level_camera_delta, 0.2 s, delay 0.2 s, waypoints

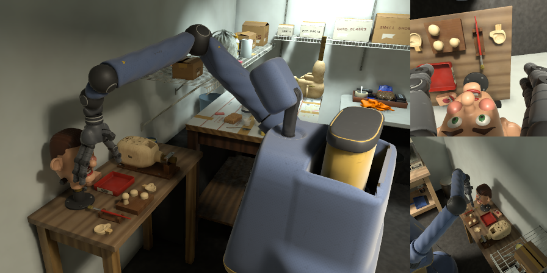R -365 604 1055, 0 100 0, -53 0 -85, 152, tips 0 -92 177, 15 90 178, -15 90 178. Base. Camera 813, 1 41 91, 100 -3 0

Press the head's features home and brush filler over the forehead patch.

R500500500 B451585441
